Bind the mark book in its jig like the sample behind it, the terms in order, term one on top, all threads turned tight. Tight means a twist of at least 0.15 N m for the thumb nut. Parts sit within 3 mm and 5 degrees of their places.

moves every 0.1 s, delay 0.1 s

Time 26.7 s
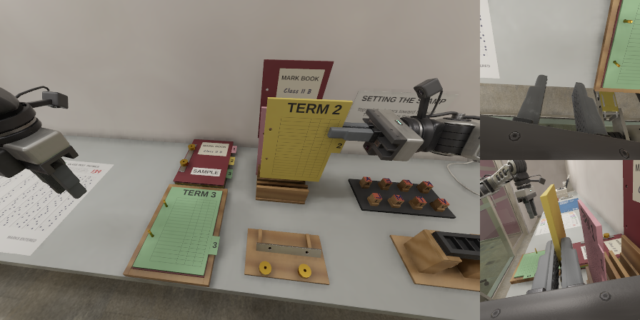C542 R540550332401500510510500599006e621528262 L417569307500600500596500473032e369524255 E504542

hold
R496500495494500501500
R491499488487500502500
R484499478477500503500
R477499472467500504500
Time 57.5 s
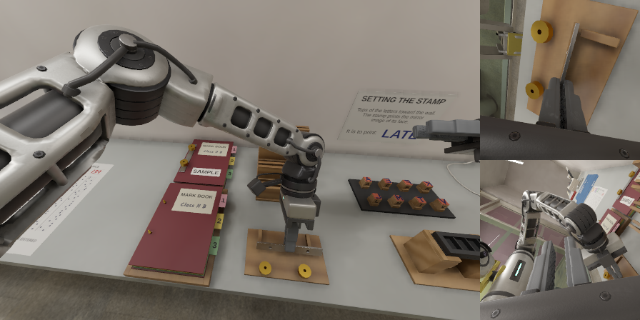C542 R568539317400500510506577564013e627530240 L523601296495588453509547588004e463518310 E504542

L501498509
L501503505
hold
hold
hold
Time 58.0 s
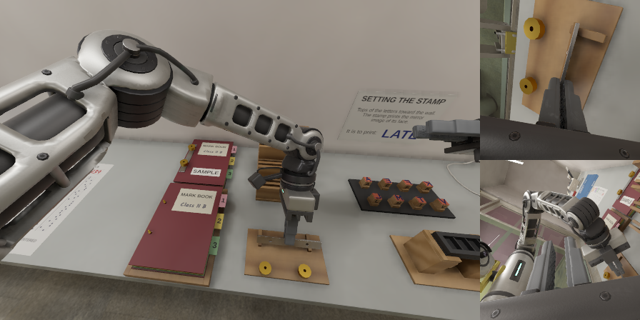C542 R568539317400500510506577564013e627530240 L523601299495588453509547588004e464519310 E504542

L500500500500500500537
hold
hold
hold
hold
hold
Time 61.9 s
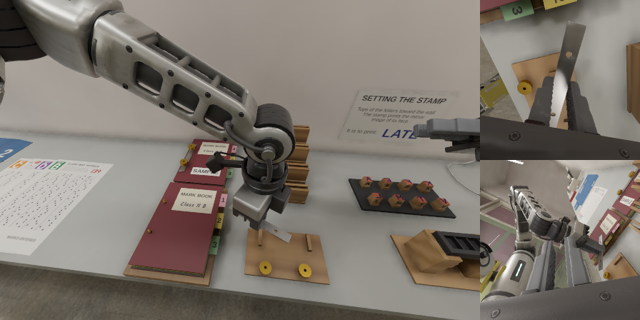C542 R569539317400500510506577564013e627530240 L503588304500600500560500580017e442499306 E504542

L449502509500540501500
L449501509500540501500
L449502509500540501500
L449503509500538500500e450510481
L450504508500533500500e453509477
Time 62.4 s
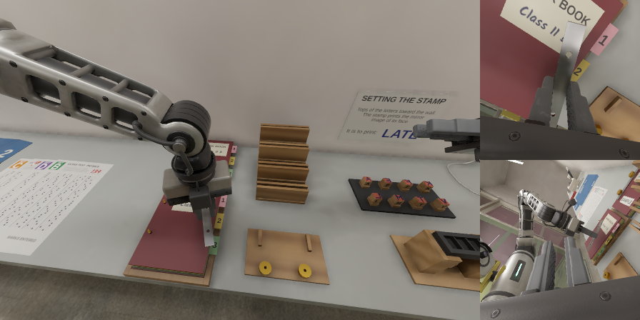C542 R569539317400500510506577564013e627530240 L472590309500600500599500510017e407504300 E504542

L456506507500521501500
L464509505500509501500e468516482
L476507503e477516487
L485503501e486510491
L494500501e494505496
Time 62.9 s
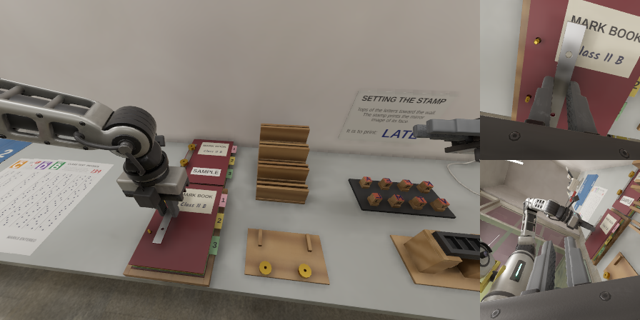C542 R569539317400500510506577564013e627530240 L456593311500600500600500491017e393511291 E504542

hold
L500500500
L500500500
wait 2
L493500501500501500500
L486501502
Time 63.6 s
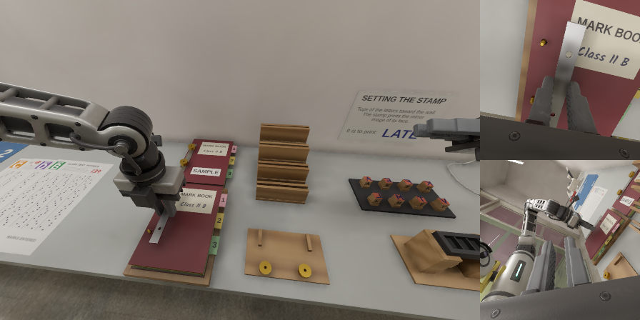C542 R569539317400500510506577564013e627530240 L455593311500600500600500491017e391512290 E504542

L483502503e485510488
L484504503e486513489
L490506502e491511494
L496507501
L500508500
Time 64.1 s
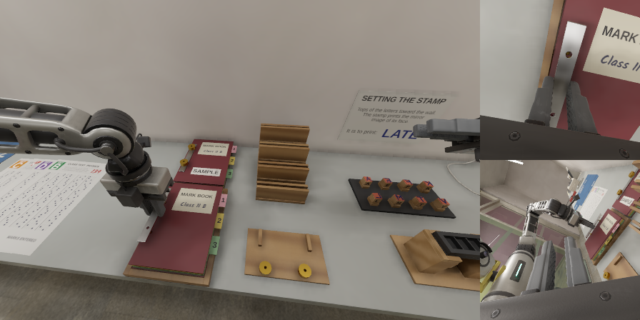C542 R569539317400500510506577564013e627530240 L447595313500600500599500490017e385517285 E504542

L500508500
L500507500
L500504500
L500503500
hold
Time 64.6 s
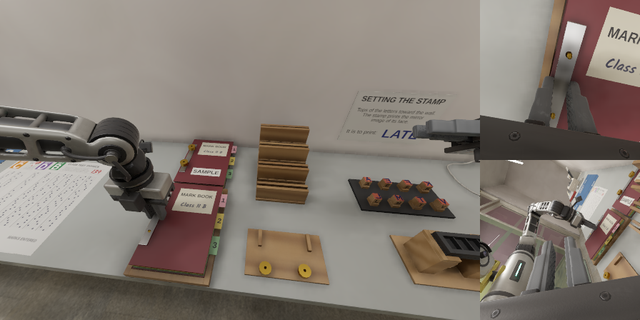C542 R569539317400500510506577564013e627530240 L447598313500600500599500490018e385519286 E504542

hold
L501501500
L501499500
hold
L500500500
L500502500
L500503500
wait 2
L500501500
L499499500
hold
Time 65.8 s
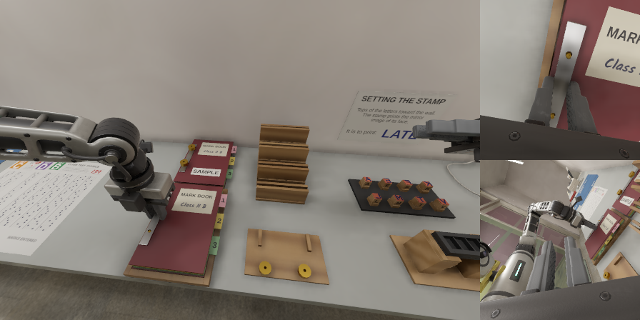C542 R569539317400500510506577564013e627530240 L447598313500600500599500490017e385519286 E504542

L500500500
L500502500
L500503500
hold
L500503500
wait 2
L500501500
L500499500
hold
L500500500
L500502500
L500503500
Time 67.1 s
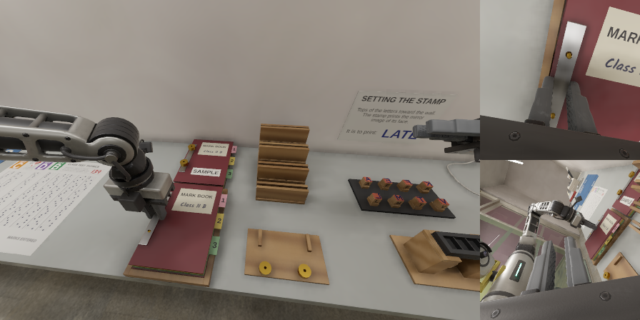C542 R569539317400500510506577564013e627530240 L447598313500600500599500490018e385519286 E504542

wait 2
L500501499
L500499499
hold
L500500500
L500502500
L500503500
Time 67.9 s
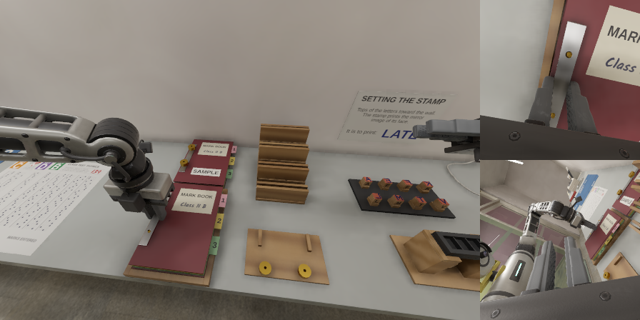C542 R569539317400500510506577564013e627530240 L447598312500600500599500490017e385519286 E504542

hold
hold
L500500500
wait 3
L500500500500500500521
hold
hold
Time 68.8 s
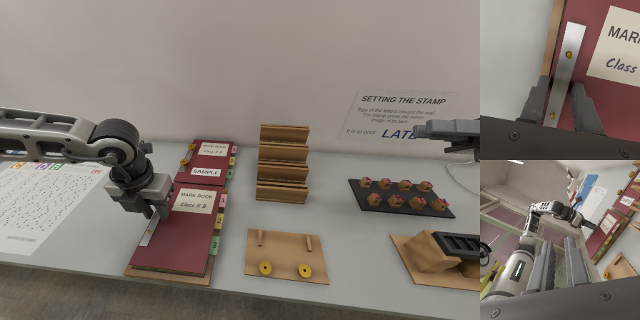C542 R569539317400500510506577564013e627530240 L447599312500600500599500490038e385519286 E504542

hold
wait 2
L500492500500496500500
L501483499500490500500
L507474497500478500500
L515469494499467500500
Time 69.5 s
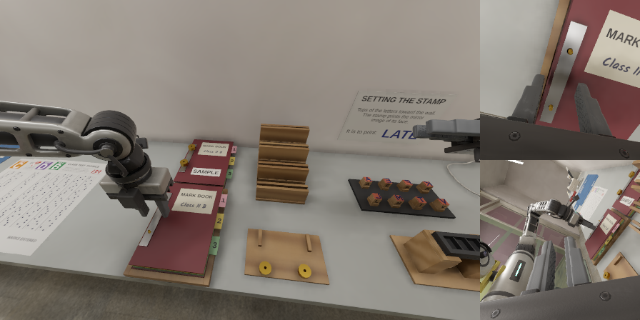C542 R569539317400500510506577564013e627530240 L448594312500600500600500502038e384518285 E504542

L526478489500459500500e516482512
L536492484500454500500e527482522
L540499481500452500500e533485526
L540500481500452499500e537488525
L541500481500451499500e540487523
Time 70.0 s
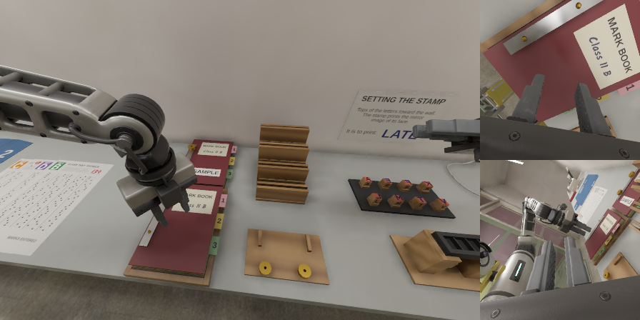C542 R569539317400500510506577564013e627530240 L465586305499600500568500574038e395509293 E504542

L542500480500450499500e545487522
L543500480500449500500e548487519
L543500480500448499500e550488515
L544501480500448499500e553488510
L544501481500448499500e554488506
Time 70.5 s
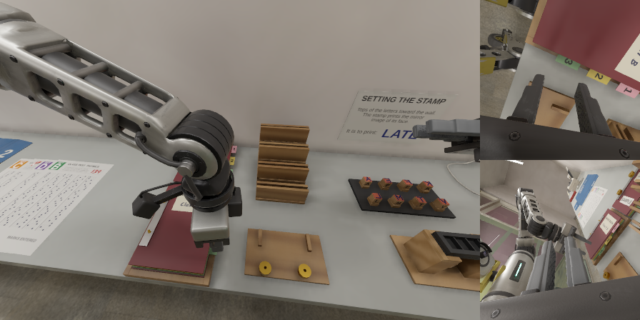C542 R569539317400500510506577564013e627530240 L488586294500600500480500598038e420502304 E504542

L542509483500456500500e554494504
L539521486500468500500
L530526491500481499500
L518521496500492499500
L508513499
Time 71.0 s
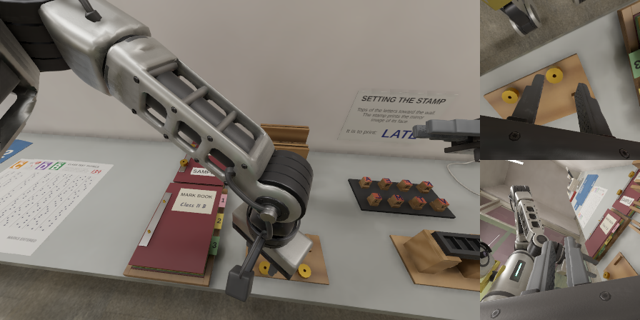C542 R568539317400500510506577564013e626530240 L508595286500600500427499569038e449502307 E504542

L503505500
hold
hold
hold
L500501500
L500505500
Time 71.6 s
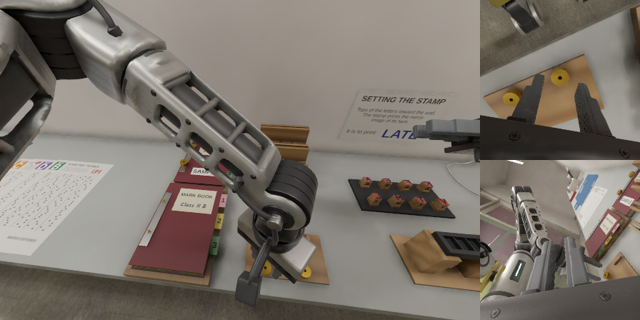C542 R569539317400500510506577564013e627530240 L509597286500600500427500568038e452504308 E504542

L500510501
L500514501
L501516500
L500514500
L500511500500499500500
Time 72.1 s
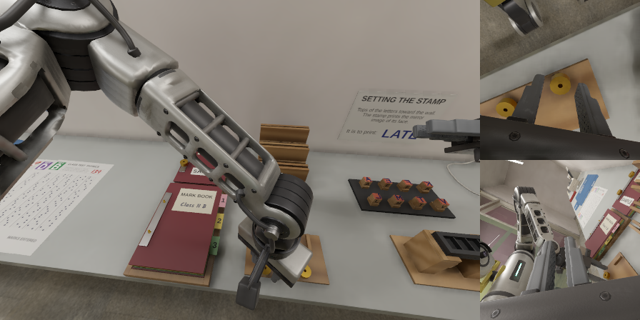C542 R569539317400500510506577564013e627530240 L510603286500600500427500568038e454507309 E504542

L500506500
hold
hold
L500500500500500500462
hold
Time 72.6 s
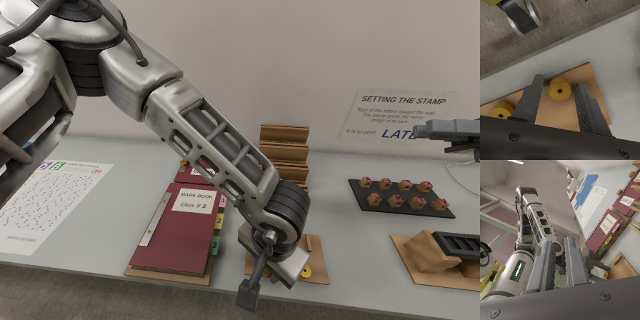C542 R569539317400500510506577564013e627530240 L509606287500600500426500568036e455509309 E504542

hold
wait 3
L500492500500497500500
L499482500500491500500
L497468502500482500500
L492459506500472500500
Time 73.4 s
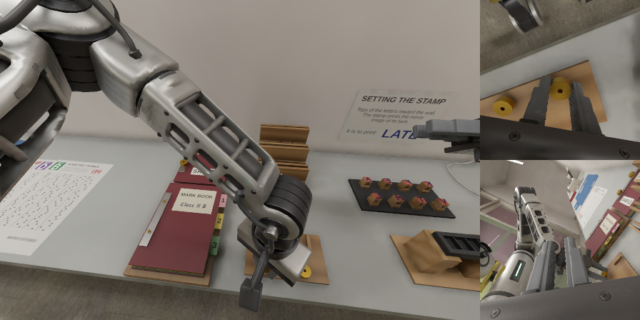C542 R569539317400500510506577564013e627530240 L509602287500600500422500563024e454507309 E504542

L481465513500462500500
L469476519500455500500e461477490
L461487525499452500500e459481488
L458493527500451500500e457487488
L457496528500451501500e458493488
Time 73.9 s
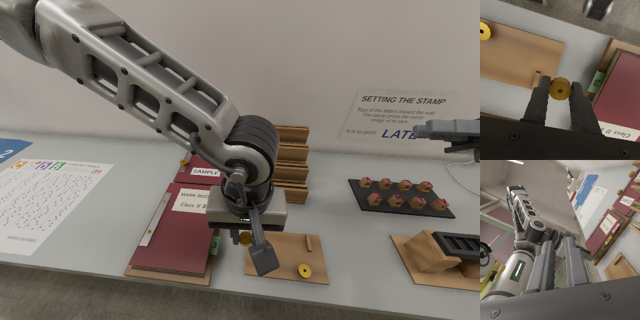C542 R569539317400500510506577564013e627530240 L497586295500600500400500495024e435494303 E504542

L457496528500451501500e460493485
L457496528500450500500
L457495528500451500500e459504485
L457495528500451501500e459511486
L457496527500452501500e461515486
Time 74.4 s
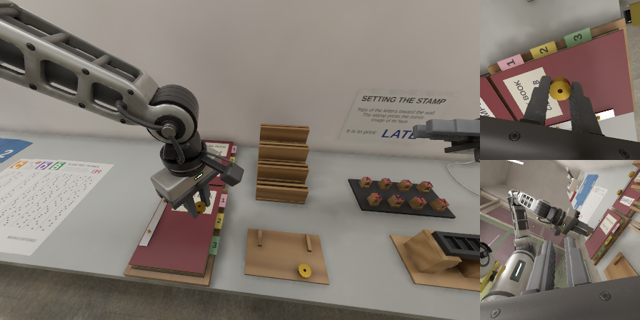C542 R569539317400500510506577564013e627530240 L473584310501600500445500416024e412492295 E504542

L462497524500457501500e466517488
L467499520500464501500e472518490
L471506514500477501500e475523492
L475512508500489500500e478525493
L484513504501496500500e485520496
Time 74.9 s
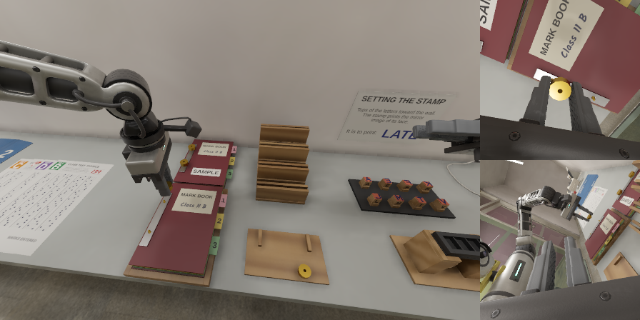C542 R569539317400500510506577564013e627530240 L451584322500600499516499401024e391505288 E504542

L492510501e493513499
L498506500e497506500
hold
hold
hold
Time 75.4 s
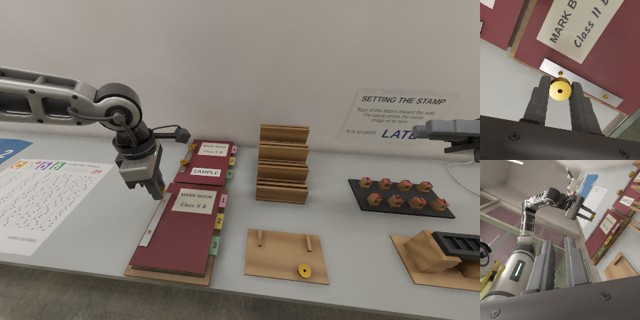C542 R569539317400500510506577564013e627530240 L448588322500600500518500402024e389509288 E504542

L501504500
L501509499
L500514500
L500515500e500510504
L500512500e498512503
L500507500e497510501
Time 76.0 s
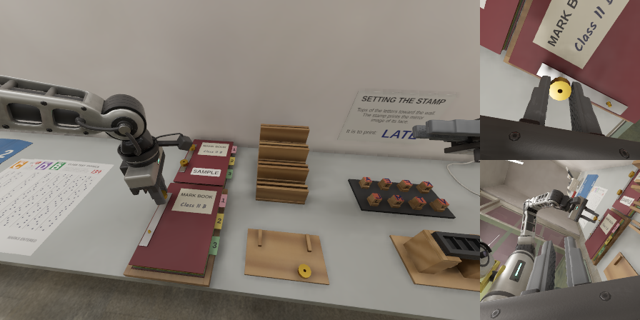C542 R569539317400500510506577564013e627530240 L448594322500600500518500402024e390513290 E504542

L500504500
L500503500
hold
hold
L500498500
R500500500 L500492500
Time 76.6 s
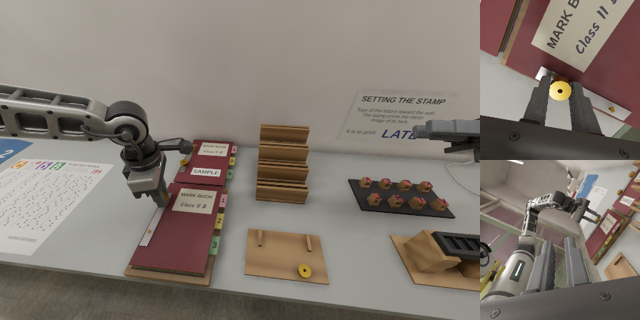C542 R569539317400500510506577564013e627530240 L448596322500600500518500402024e389514290 E504542

L500486500
L500483500
L500486500
L500491499
L500496500
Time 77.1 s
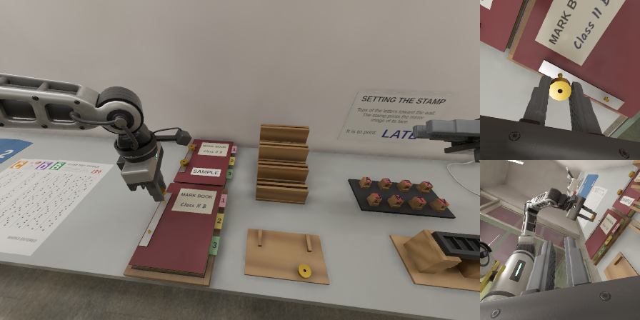C542 R569539317400500510506577564013e627530240 L448589322500600500518500402024e388512288 E504542

hold
hold
hold
L501504500
L501510499
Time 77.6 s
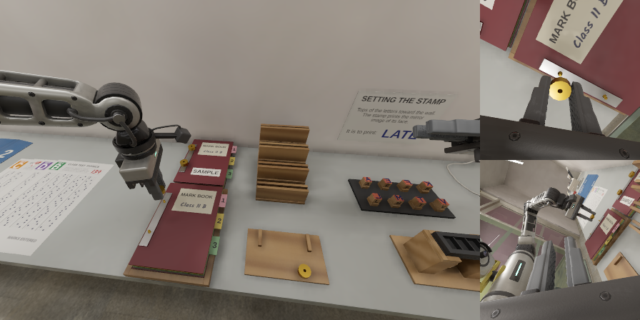C542 R569539317400500510506577564013e627530240 L448588322500600500518500402024e388512288 E504542

L500514500
L499515500
L500512500
L500507500
L500505500
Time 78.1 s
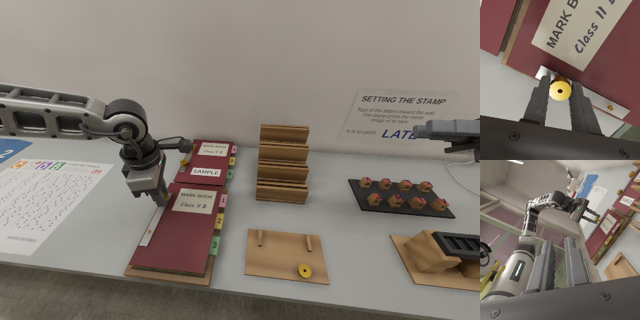C542 R569539317400500510506577564013e627530240 L448595322500600500518500402024e389515290 E504542

L500504500
hold
hold
hold
L500500500
L500501500500504500500
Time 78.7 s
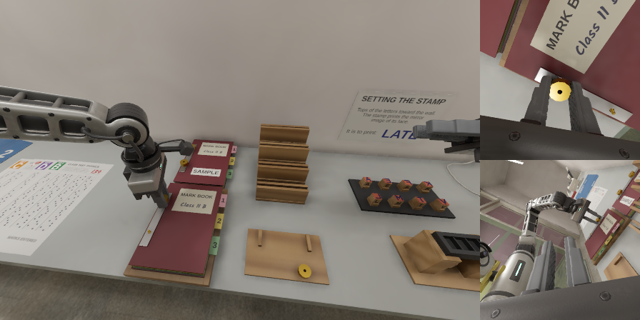C542 R569539317400500510506577564013e627530240 L448596322500600500518500402023e389515290 E504542

L500501500500524500500
L500501500500546500500e500500500
L500502499500557500500
L500502499500559500500
L500502499500559500500e500502500
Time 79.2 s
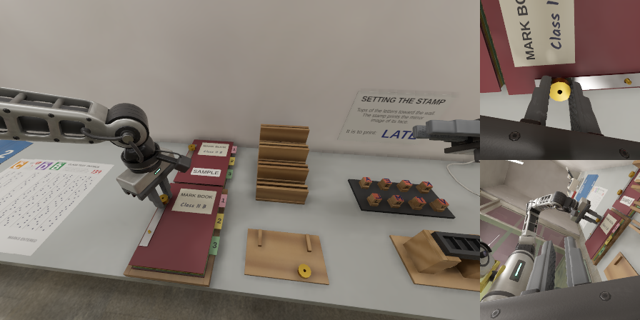C542 R569540317400500510506577564013e627530240 L448597322500600500442500419023e389516290 E504542

L500502499500559500500
L499502499500559500500
L499502499500559500500e500501500
L499502499500559500500
L499502500500559500500
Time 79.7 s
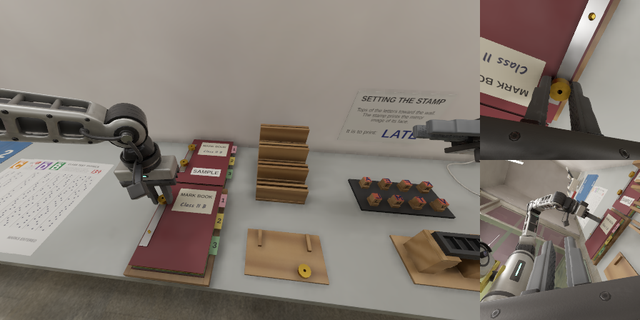C542 R569539317400500510506577564013e627530240 L448597322500600500401500516023e388517289 E504542

L499502500500559501500
L499502500500559501500e501501501
L499502500500559500500
L499502500500559500500
L499502500500559500500e500500500
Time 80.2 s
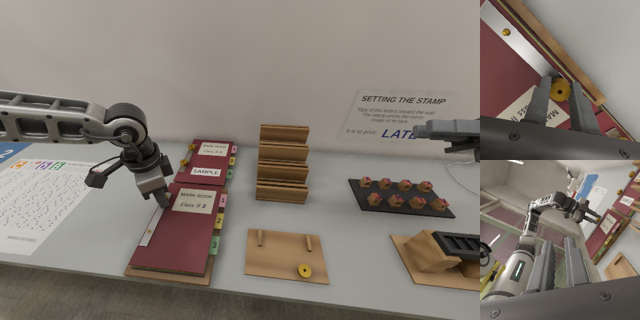C542 R569539317400500510506577564013e627530240 L448596322501600500460500592023e388518289 E504542

L499502500500559501500
L499502500500559501500
L500502500500559500500
L500502501500559500500e501500501
L500502501500559500500
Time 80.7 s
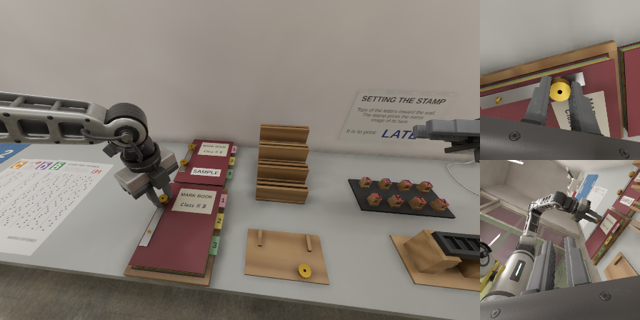C542 R569539317400500510506577564013e627530240 L448596322500600500565500576023e388519289 E504542

L500502500500559500500
L500502500500559500500
L500502500500559500500e501500501
L500502500500559500500
L500502500500559500500
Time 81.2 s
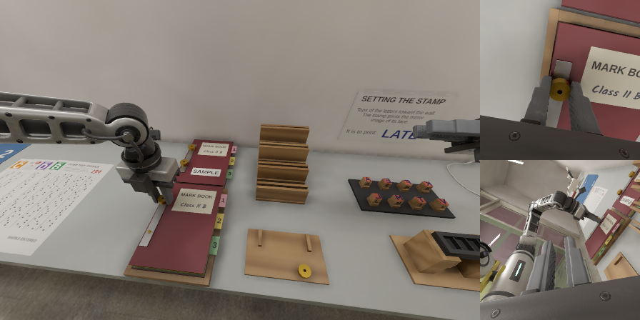C542 R569539317400500510506577564013e627530240 L448597322500600500597500475023e388519290 E504542

L500502500500554500500e501500501
L500502500500534500500
hold
L500502500500502500500
hold
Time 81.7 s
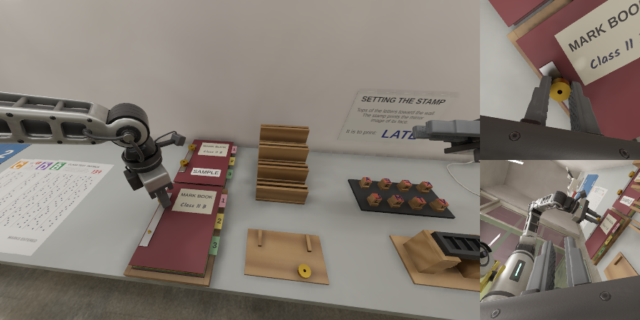C542 R569540317400500510506577564013e627530240 L448597322500600500563500423023e388519290 E504542

L500500500
hold
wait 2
L500501500500475500510
L500502500500451500500
L500501500500442500500e502498501
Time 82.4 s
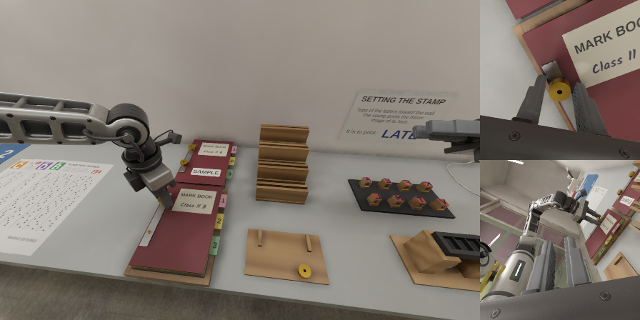C542 R569540317400500510506577564013e627530240 L448597322500600500581500441033e388519290 E504542

L500500500500441500500
L500499500500441500500
L500500500500441500500
L500500500500441500500e501497500
L500500500500442500500
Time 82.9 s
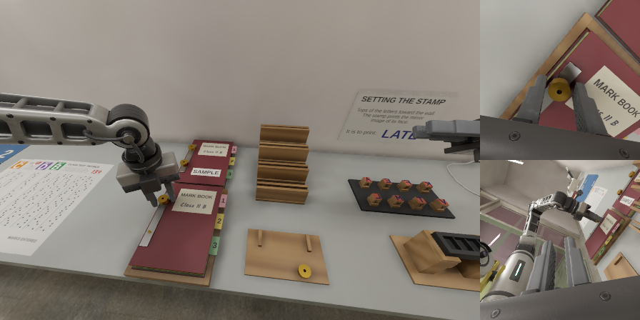C542 R569540317400500510506577564013e627530240 L448597322500600500589500546033e388519290 E504542

L500499500500442500500
L500499500500441500500e500498500
L500500500500441500500
L500500500500441500500
L499500500500441500500e500497499
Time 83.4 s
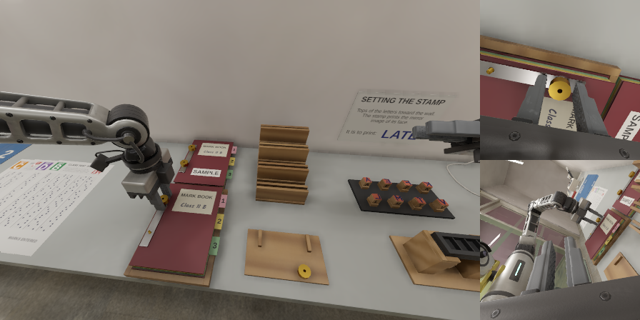C542 R569540317400500510506577564013e627530240 L448597322500600500499500600033e388518290 E504542

L500499500500441500500
L500499500500442500500
L500500500500442500500e502498501
L500500500500441500500
L500500500500441500500
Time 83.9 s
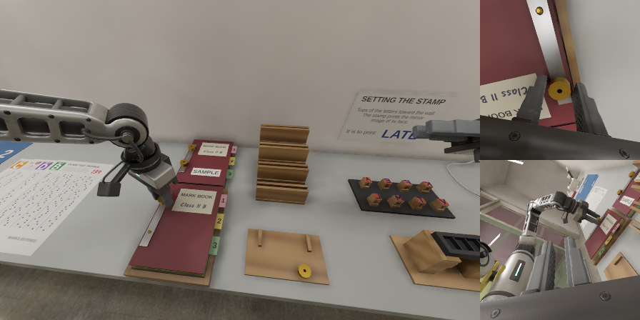C542 R569540317400500510506577564013e627530240 L448597322500600500410500544033e389517290 E504542

L500500499500441500500e501498500
L500499500500441500500
L500499500500442500500
L500500500500441500500e500498500
L500500500500441500500
